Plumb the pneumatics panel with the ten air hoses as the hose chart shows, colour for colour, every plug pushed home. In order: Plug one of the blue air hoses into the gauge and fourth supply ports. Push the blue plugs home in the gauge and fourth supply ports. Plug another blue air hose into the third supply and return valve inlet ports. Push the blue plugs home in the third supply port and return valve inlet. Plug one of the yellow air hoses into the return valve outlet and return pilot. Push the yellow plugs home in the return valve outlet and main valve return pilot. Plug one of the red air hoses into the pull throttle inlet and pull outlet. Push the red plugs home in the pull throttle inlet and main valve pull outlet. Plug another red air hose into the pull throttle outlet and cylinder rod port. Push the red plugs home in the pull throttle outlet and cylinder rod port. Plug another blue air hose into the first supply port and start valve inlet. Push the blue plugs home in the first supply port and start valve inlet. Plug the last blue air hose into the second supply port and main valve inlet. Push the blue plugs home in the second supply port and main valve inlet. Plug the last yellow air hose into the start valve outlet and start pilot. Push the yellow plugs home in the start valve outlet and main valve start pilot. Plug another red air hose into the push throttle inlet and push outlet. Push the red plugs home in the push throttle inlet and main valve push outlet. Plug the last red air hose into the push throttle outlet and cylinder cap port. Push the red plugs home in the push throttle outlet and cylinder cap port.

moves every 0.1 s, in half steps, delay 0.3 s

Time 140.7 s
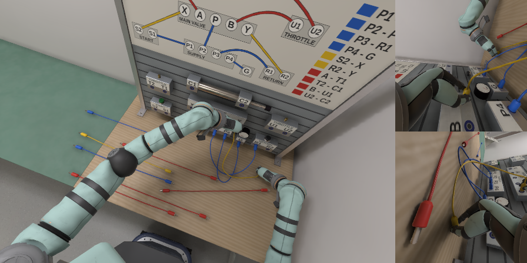C560 R599698319533582546420499560004t516528605i513551606m506538553e583682221 L558653348540578547410525536002t514471605i517451607m506462553e458640302

Rt498494500i499506500m500501503
Rt497496500m500499504
Rm500499504
Rm500497505
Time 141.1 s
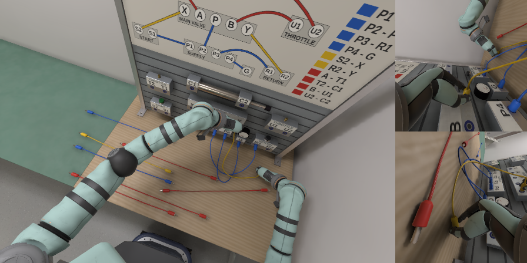C560 R599698319533582546420499560012t516523605i513556606m506538554e583682221 L558653348540578547410525536002t514471605i517451607m506462553e458640302

R496496498500502500500m500498504
R493496495500510500500t499500500 Lt502485495
R490498493501516498500m500500502e485516495
R490500493501518498500e482518497
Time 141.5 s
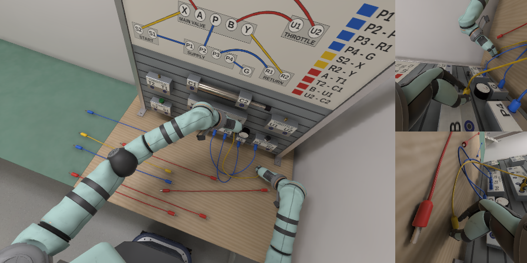C560 R599698319534582546420499560013t514521605i512558606m506535560e583682221 L558653348540578547410525536002t514471605i517451607m506462553e458640302

R492502494500516500500t500503500i501495500m499501502
R493502495t500506500i501493500
R496500498500502500500i500493500
Rt500505500i500492500
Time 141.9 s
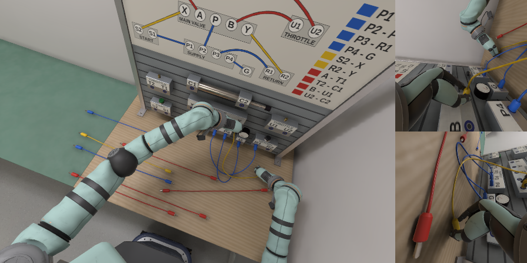C560 R597699318540582541429499570011t512522605i513556606m505536562e580686219 L558653348540578547410525536002t515471605i517451607m506462553e458640302

Rt500505500i501491499 Lt502487496i499516494
Rt500505500i501490499 Lt502485495i499517493
R501502498t500502499 Lt503485495i500518493
Rt501507497i502489496m500500499 Li502517494
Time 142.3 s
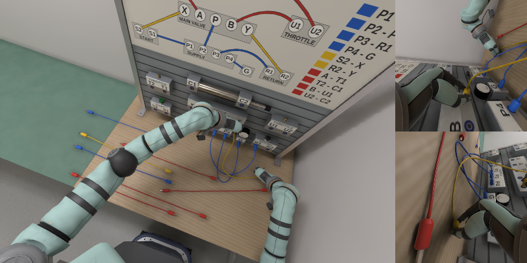C560 R597699318540582541429499570004t512528605i513551607m505536563e580686219 L558653348540578547410525536002t515471605i515450607m506462553e458640302

Rt502512496i503484494m501500497
Rt502515495i503482493
Rm500500497
R500500500m500500497
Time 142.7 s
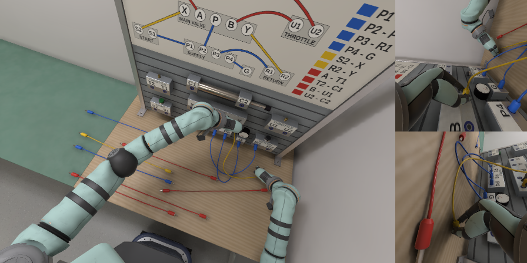C560 R597699318540582541429499570002t512528604i513550607m505536562e580686219 L558653348541578547410525536002t515471605i513450607m506462553e458640302

R500488500
R500474500m500500497
R498458504499492497500t502512496i503485494 Lt501485495
R498452510499484497500t502508498i502489497m500500497
R500458515499478497500t501507498i501491497
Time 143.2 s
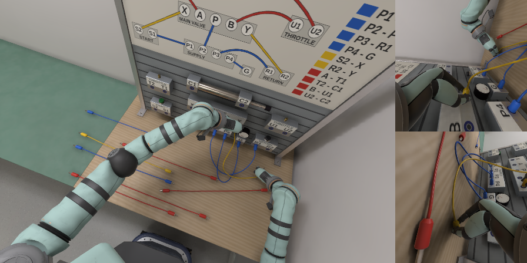C560 R597698318540582541429499570002t512528604i513549606m505536558e581685219 L558653348540578547410525536002t515471605i513450607m506462553e458640302

R498466519497472497500m500501498
R499470522497468497500
R499472523497466497500m500501500
R500470524499470497500t501510497i501490497
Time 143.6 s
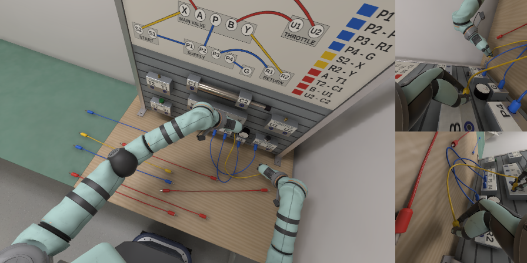C560 R597688321534582546418502558003t513527605i513549606m505537554e586678225 L558653348541578547410525536002t515471605i513450607m506462553e458640302

R501468522499474497500t501512496i502489496
R500470520499482497500t501513496i502487496m500500499
R500476515499492497500t501511497i502489496
R499486506t501509498i502490497
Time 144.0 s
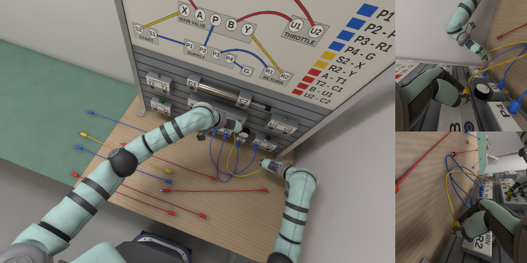C560 R598683326526582552408504539003t513527605i513549606m505538554e588669233 L558653348541578547410525536002t515471605i513450607m506462553e458640302

R498494499500500500500t501508498i501491497
R498496499m500500501 Lt500485495i503518493
hold
hold
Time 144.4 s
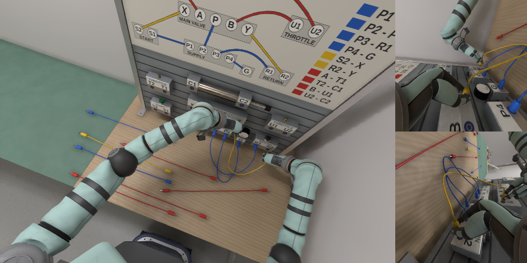C560 R598679329523582553406505533003t512527605i513549606m505538553e588666236 L558653348541578547410525537002t515471605i513450607m506462553e458640302

hold
hold
hold
R497498501
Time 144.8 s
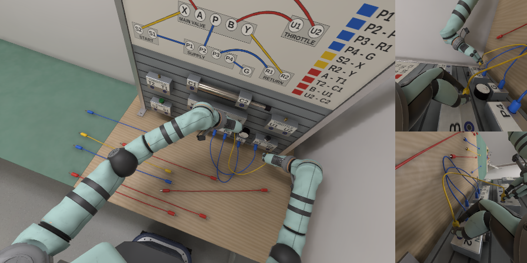C560 R598679329523582553406505533003t512527605i513549606m505538554e588666236 L558653348541578547410525536002t514471605i513451606m506462553e458640302

R497500501
hold
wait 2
R497494501
R496494505
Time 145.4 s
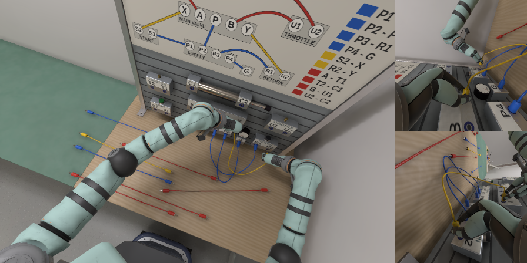C560 R598680329523582553406505533003t512527605i513549606m505538554e588666237 L558653348541578547410525536002t514471605i513451606m506462553e458640302

R498494506 Lt499485495
R498496504
hold
R497496501
hold
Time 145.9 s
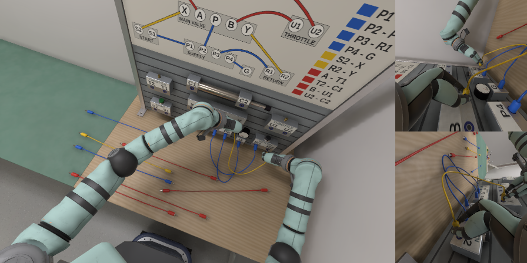C560 R598679330523582553406505533003t512527605i513549606m505538554e588665238 L558653348541578547410525536002t514471605i513451606m506462553e458640302

hold
R498498499
hold
R499498502
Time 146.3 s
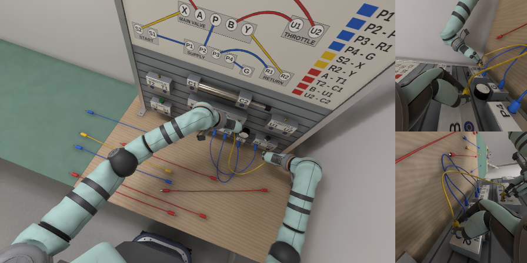C560 R598679330523582553406505533003t512527605i513549606m505538554e588665238 L558653348541578547410525536002t514471605i513451606m506462553e458640302

R499496506
R500496504
hold
hold
hold
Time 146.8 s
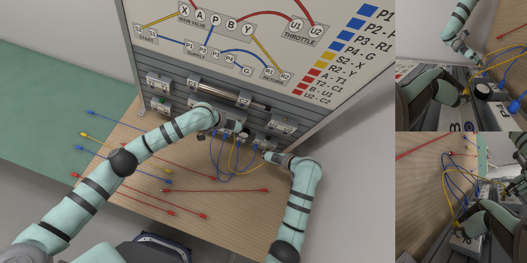C560 R599680331523582553406505533003t512527605i513549606m505538554e588665239 L558653348541578547410525536002t514471605i513451606m506462553e458640302

R497496501t502510497
R498496504t502511497
R498496504i502490497m500500499
R499496502
Rt501510497
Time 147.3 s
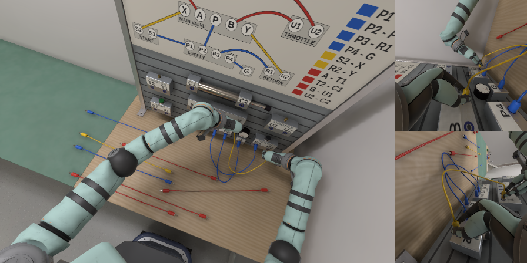C560 R599680332523582553406505533003t513528605i513549606m505538554e587664239 L558653348540578547410525536002t514471605i513451606m506462553e458640302

hold
Rt501511496i501487495
Rt501513496i502485495m500500499
R499498502t502516495i503483494
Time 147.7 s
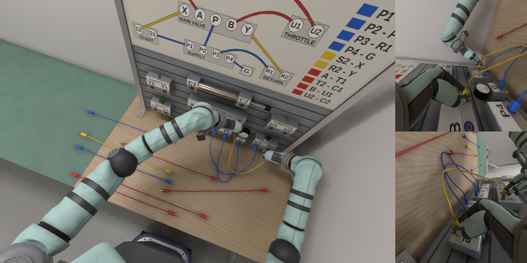C560 R599679332523582553406505533003t513528605i514549607m506538553e587664240 L558653348540578547410525536002t513471605i513451606m506462553e458640302

R499498506500498500500t502518494i503482493
R502498510500496500500t502519493i503480492
R502498512
R502498512
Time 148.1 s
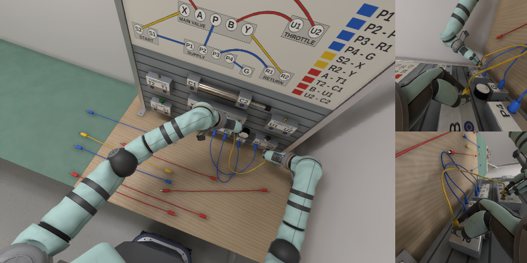C560 R599679332523582553406505533002t514529605i514549607m506538553e587664240 L558653348540578547410525536002t513471605i513451606m506462553e458640302

R501498507t501518493
hold
hold
R501498503t500509497i502489496 Lt499492498i501509498
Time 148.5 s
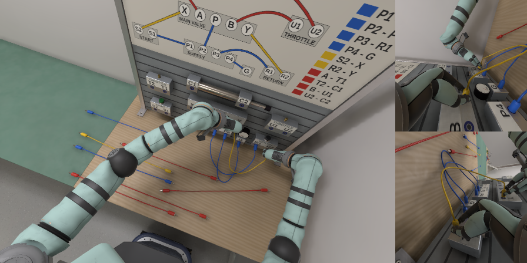C560 R599679334522582553405505532002t515529604i513549606m506538553e587662242 L558653348540578547410525536002t513471605i513451606m506462553e458640302

R498498499t500499500i500499500 L496500498t499500500i500501500
R495502487i500501500 L492502488t500501500i500499500
R490504474t500499500i500501500e500524480 L490502478t500502500i500499500
R489500471t501499500i500502500 L490498474t501502500i500499499
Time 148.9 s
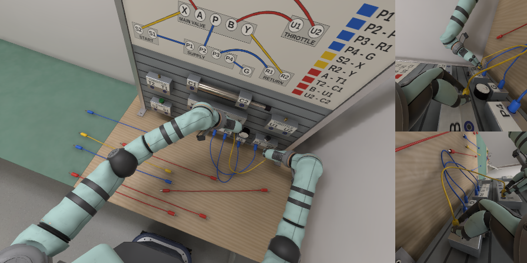C560 R599679334522582553405505532003t515528605i513550607m506538553e587662242 L558653348540578547410525536003t513472605i513450607m506462553e458640302

R490494478t500497500i499503500 L491492476t501503500i500498499
R492494488t499498500i499504499m500499502 L493494486i499496499m500500501
Rt499500500i500502499m500500504 Lt500501500i500497500m500502503
Rt499501500m500499507 Lt500499500i500499500m500503505
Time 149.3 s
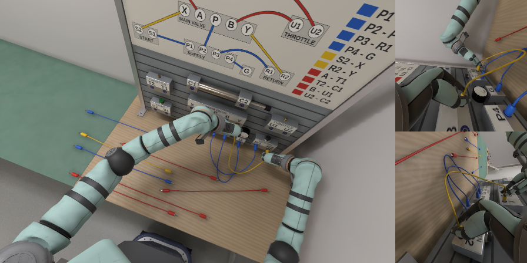C560 R598680329522582553405505532006t515526605i513552607m506538553e588667237 L556654344540578548410524536006t513474605i513448606m506462553e454643304

Rt499504500i501494500m500500508 Lt499495499i500505499m500501508
Rt499506500 Lt500493499i501508499
R497494497i501493500 Lt500494500
Rt500505500i501493499 Lt500496500i501505500
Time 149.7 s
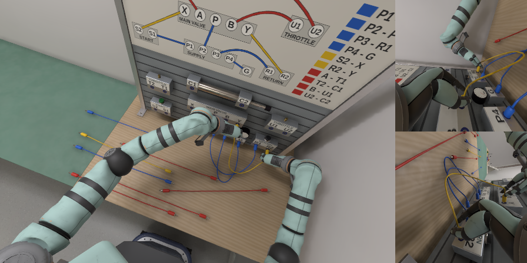C560 R598681329522582553405505532006t514526605i513553606m506536559e588667237 L556654343540578547410524536006t513474605i513447606m506465558e454644304

Rt500505500i501494499 L496496498t499496500i500504500
Rt500505500i501494499 Lt499495500i500504500
Rt500506500 Lt500495500i501505500
Rt500507499i501494498 Lt500493500i501506499
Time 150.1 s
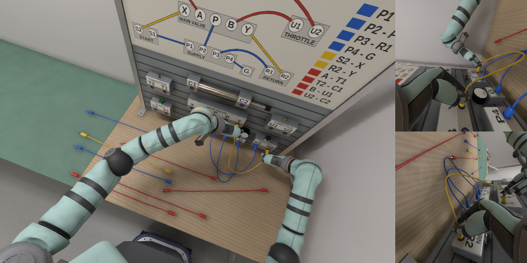C560 R598680329522582553405505532000t513532605i514545606m506537562e588667237 L556654343540578547410525536000t513468605i514454606m506464562e454643304

Rt500509498i501493498 Lt500491499i501507498
Rt501518493i502483493m500500498 Lt500489497i501509497
Rt503526487i505473487m500500497 Lt502478492i504521491m500500498
Rt503529485i505471484 Lt503470486i506529484m500500497
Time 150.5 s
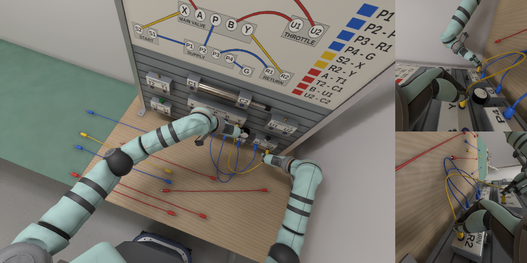C560 R598680329522582553405505532000t513534606i514545606m506537562e588667237 L556654343540578547410525536000t513466606i514455606m506463562e454643304

Rm500500497 Lt503468485i506530483
Lt504470485m500500497
Rt503528487i505476487m500500497 Lt504473487i506527485
Rt502520492i503483492 Lm500500497
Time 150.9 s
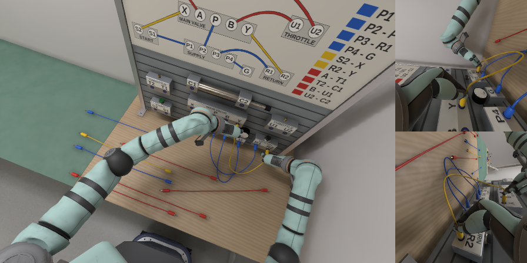C560 R598680329522582553405505532000t512534605i514542605m506537559e588667237 L556654343540578547410524536000t512463605i514456606m506463559e454643304

Rt502517494i503486494m500500497 Lt504472487
R499496502 L497496501t504472486i506528484m500500497
R499496506m500500498 L498496504t504471486i506529484
R502498512t502520492i503483492m500500498 L501498509t504470485i506530483m500500498
R504500515t503522491i504480491 L502500516m500499498
R505500519t503525489i505478489m500501499 L502502520
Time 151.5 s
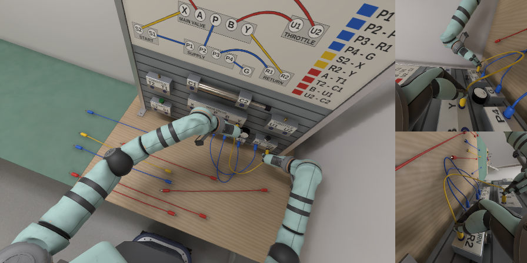C560 R598680329522582553405505532000t512534606i514543606m506537555e588666237 L556654343540578547410525536000t512463605i514456606m506463555e455643303

R506502522t503527488i505475487 L503504523
R506502522t503529486i505473485 L504506526
R506504522t504531485i506473484 L504508526
R504502517 L503504519
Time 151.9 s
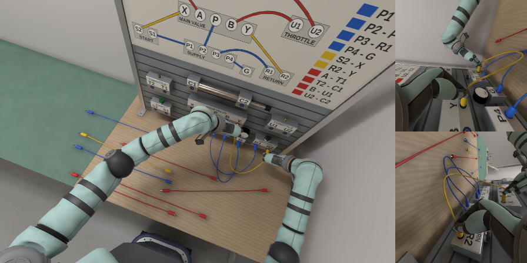C560 R599680330522582553405505532000t512534605i514543605m506538553e587665240 L556653344541578547410525537000t513463605i514456606m506462553e457642303

hold
hold
R501502509t503527487i505476487 L500504511t502474488i504527486
R498502504t501512494i501490495m500499504 L497504503t501490495i502512494m500501504
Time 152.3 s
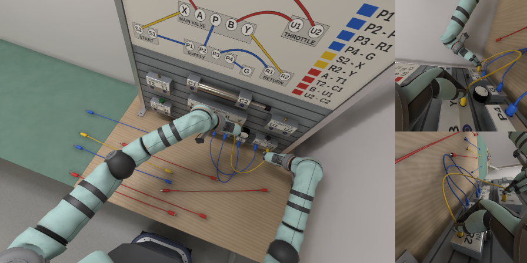C560 R599680331522582553405505532000t513534605i514542605m506538553e587664241 L557653345541578547410525536000t513463605i514456606m506462553e458641302

R497500503t500494499i499508500m500500506 L496504500t500509499i499494499m500501507
R497494501t501488499i499514500m500498507 L494500499t499516499i498488499m500500506
R496482494t500486499i498517500m500499506 L491486492t498518499i496486499m500500505
R492470483500502500500i499515500 L486474483t499512500i497488500m500500504
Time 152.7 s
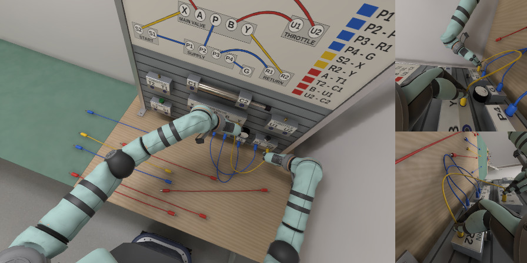C560 R599681331522582553405505532000t513533605i514543605m506537556e587665239 L556654345540578547410525536000t514463604i516455606m506463557e456642303

R488470477503508499500t500496500i500504500 L482472477501492498500t500504500i499496500m500500502
R488474477506516496500 L482478477498482499500i500501500
R492474479509528493500t500501501i500497501 L476482479496470500500
R495474481513538495500i500498500 L471486477496460500500
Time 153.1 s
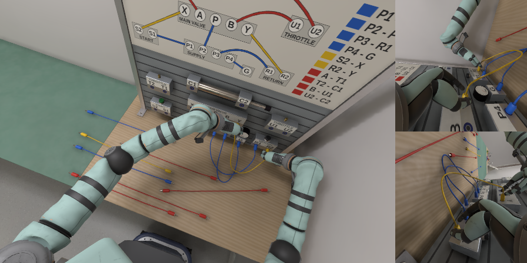C560 R598677329523582552406505533015t513521604i513560605m506536562e589666236 L555651344540578548410525535014t512479604i512441605m506463562e452643305

R499478487515540496500e488532477 L463494480496456500500
R507484494515540496500 L459502484494454499500
R514490497512538497500 L456510490493452501500
R518494499510536498500 L454518495492452503500
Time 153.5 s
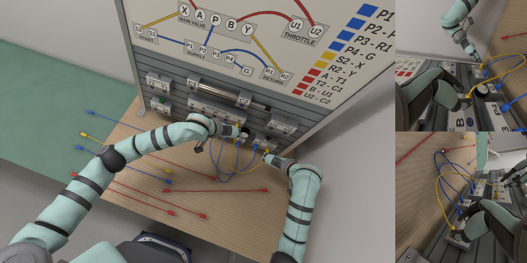C560 R598672325539576552417505555013t513521605i513557605m506536562e589672229 L549648339527580554404525511014t513479604i512443605m506463562e447644306

R520496498509534499500 L452526499492452503500
R524496495508532501500 L450532500494452504500
R525496493507530503500 L447538501493452506500
R524498491505528504500 L448544504492454508500e507526488
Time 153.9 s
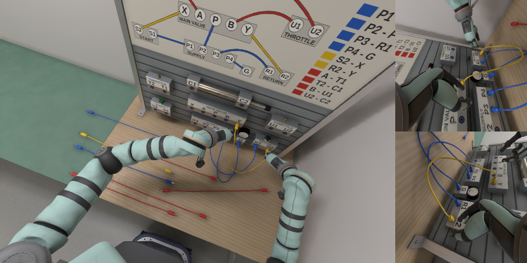C560 R602671324554571544436501577013t513521605i513557605m506536562e586676227 L539652338506583556406524475013t513479604i512443605m506463562e446649305

R523498488502528505500 L450546505492454508500e511526485
R524498484502526505500 L450550505492452508500e515532480
R522498484499526506500 L451550503492452509500
R521500483498524506500 L454550502492452509500
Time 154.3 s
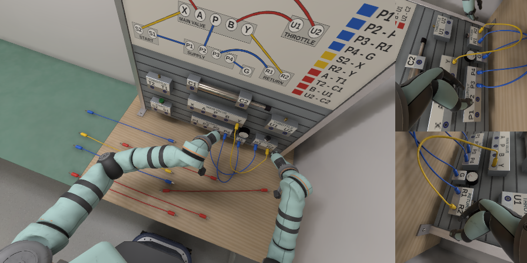C560 R608671322561572534455495589013t513521605i513557605m506536562e584678227 L527661339484585550421519442013t513479604i512443605m506463562e447656302

R519502482497522507500 L458552501492452509500
R516502483497522507500e488504512 L462552501493454510500
R513504486497522507500 L467550501493454510500
R510506487494520508500 L471548503493454510500
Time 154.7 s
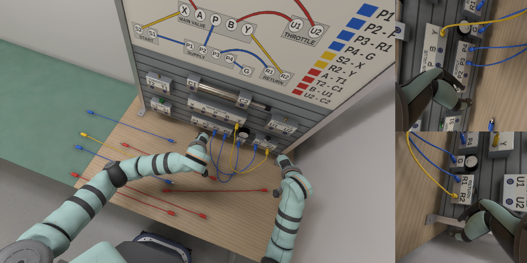C560 R614672319562575522473494596013t513521605i513557605m506536562e583679228 L516673339464586535446512417013t513479604i512443605m506463562e451664296

R509508489494520508500 L476546500493454510500
R506510492495518507500 L483540499493456510500e544486480
R501508494496514505500 L488530497494466508500e533474495
R499506497497510503500 L493518497498478506500e522476501
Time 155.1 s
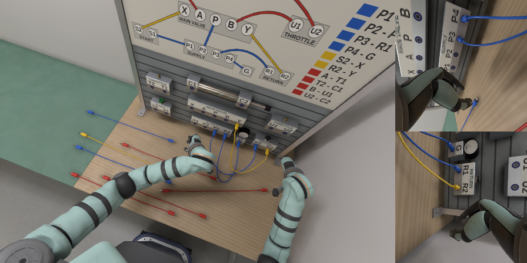C560 R617674315559580510489496599013t513521605i513557605m506536562e581680230 L509683340449585515478505402013t513479604i512443605m506463562e459668289

L494506498499488502500e512484503
R496496498498502499500 L496500498
hold
hold
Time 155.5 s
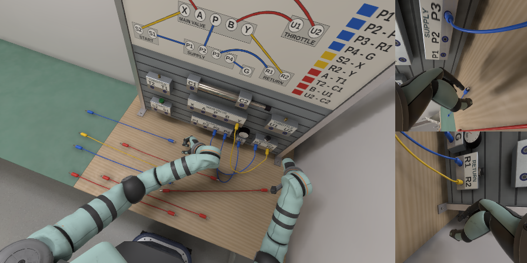C560 R618677314557582502499499600013t513521605i513557605m506536562e579680232 L507690340442582500502501400013t513479604i512443605m506463562e464664287

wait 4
R499494497
hold
L497496497
hold
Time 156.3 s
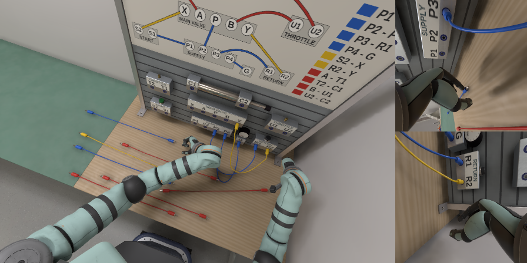C560 R618676314557582501500499600013t513521605i513557605m506536562e579679232 L507690340443582500502501400013t513479604i512443605m506463562e464664288

B499500500
B491500499
B477500498
B463500497
B453500495
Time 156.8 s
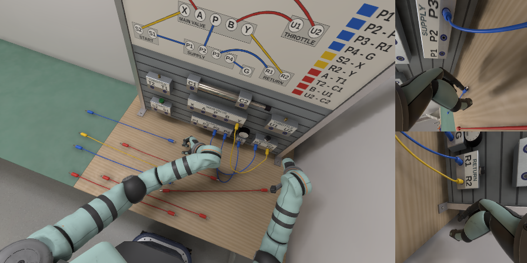C560 R618677313557582500500500600013t513521605i513557605m506536562e579679230 L507690339443582499502501400013t513479604i512443605m506463562e464664286

B448500495
B448500495
B455500495
B468500497
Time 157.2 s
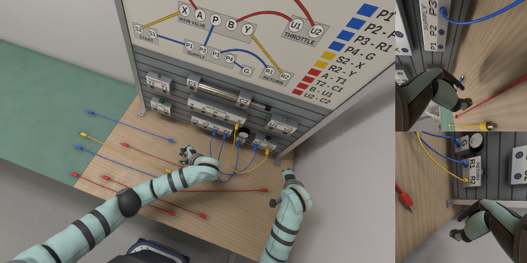C560 R613676291558582500501499600013t513521605i513557605m506536562e573680210 L502689318443582501501502400013t513479604i512443605m506463562e459665267

B483500499
hold
R499502506
hold
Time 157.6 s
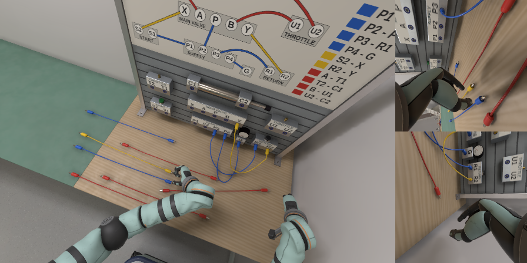C560 R609676276557582500502499600013t513521605i513557605m506536562e568679196 L499689304443582502500502400013t513479604i512443605m506463562e455664254

hold
hold
hold
hold
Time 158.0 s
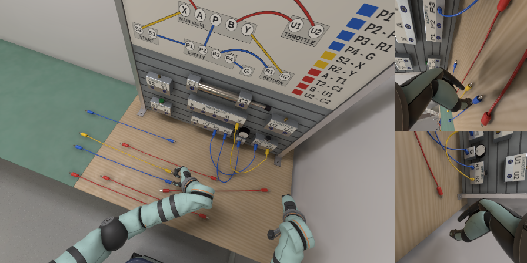C560 R610677278557582499502500600013t513521605i513557605m506536562e568680196 L499690306443582501500501400013t513479604i512443605m506463562e455664254

hold
hold
R496494498 L496494498
R492490508501500498500 L499488502504504495500
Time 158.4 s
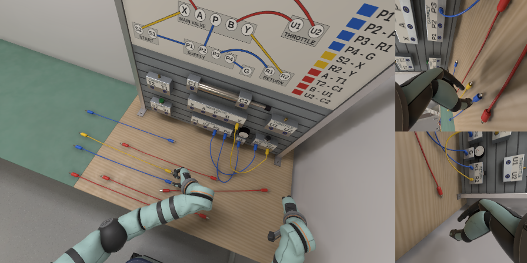C560 R609677277557582499502499600013t513521605i513557605m506536562e568679196 L499690305443582501500501400013t513479604i512443605m506463562e455664254

R484488521503498497500 L501482507507510490500
R469496546503498497500 L500480511507512488500
R458508567503498497500 L496480514508508492500
R454524572501498498500 L489490506500498500500
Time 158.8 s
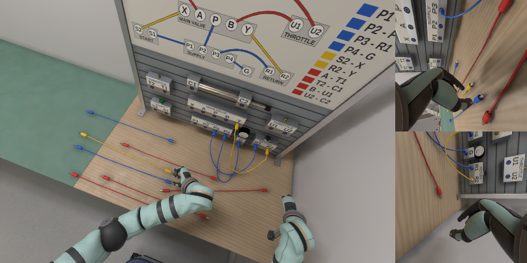C560 R609676279558581500502499600013t513521605i513557605m506536562e568679198 L500688306445583504497503400013t513479604i512443605m506463562e453665255

R458536562499498502500 L481502494495490507500
R469538541498496504500 L481512488493488510500
R480532522 L485518489493488510500
R490516509 L490510493496492505500
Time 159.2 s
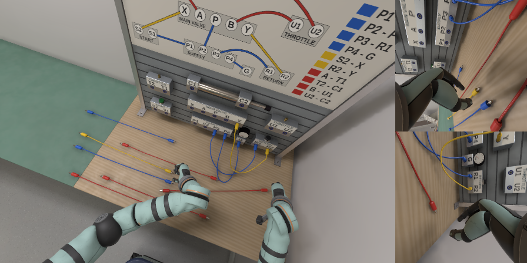C560 R600680293559581501501498600013t513521605i513557605m506536562e563676206 L498686308448585507495505400013t513479604i512443605m506463562e451665256

R496502500 L495500496
R496496498499500502500 L497498497500500500500
hold
hold
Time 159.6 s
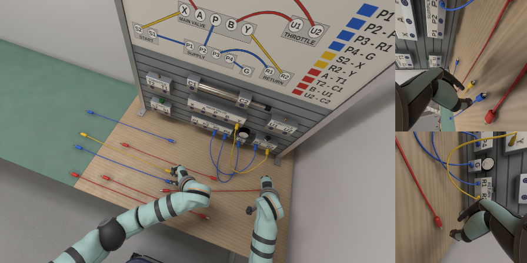C560 R597686298558582502499499600013t513521605i513557605m506536562e562676207 L496689306443582500502501400013t513479604i512443605m506463562e453666254

hold
R497514497 L489506476e488514497
R496530498 L482516455e480538485
R496538498 L480524446500502500500e483550469
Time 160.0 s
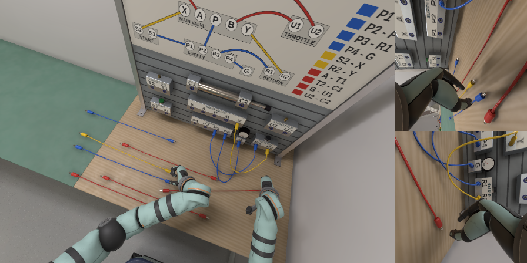C560 R597686298557582501499499600013t513521605i513557605m506536562e562676207 L496690306443582500502501400013t513479604i512443605m506463562e453666254

R496544498 L482530446e489552456
R496536498 L486528466
R496526498t500503500i500499501 L493524486t500498500i500501500
R496514498t500506500i500496501 L497514497t500496500i500503500
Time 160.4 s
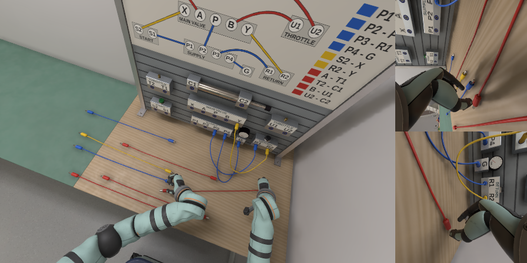C560 R597695298557582501499499600013t513521605i513557605m506536562e561679205 L493695296443582501501502400013t513479604i512443605m506463562e450677247

R498504499i500495500 L498506499
Rt501506500i501493500 Lt500496500i500504500e495492515
Rt501506499i501492499 Lt501496500i501504500
Rt501506499i501492499
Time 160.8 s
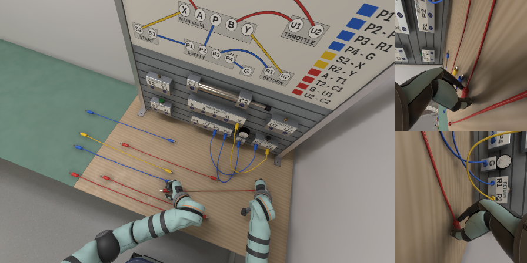C560 R596699298557582501499499600008t512526605i513555606m506536562e561679204 L492699294443582501501501400009t512476604i513445605m506463562e449678246

Rt500505500i501491499 Lt501496500i500504500
R499502497t501503499i501493498 Lt501496500i500504500
Rt501508497i502488496m500500498 Lt501496500i501505500
Rt502513495i503484494m500500497 Lt501499500i500502500
